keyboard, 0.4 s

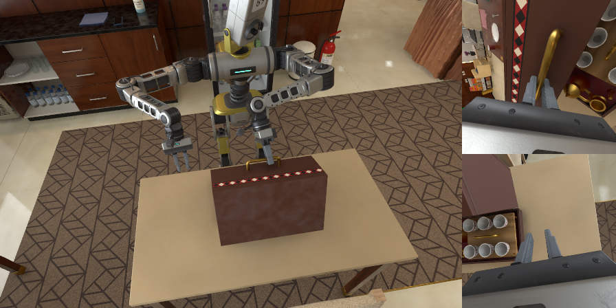R -231 846 642, 12 87 -47, -97 0 -24, 24. L 108 779 608, 23 73 -65, -10 68 73, 12. Base. Camera 1105, -4 77 64, 100 5 0

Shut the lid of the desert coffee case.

L> a12 f39 w82 i2 x5
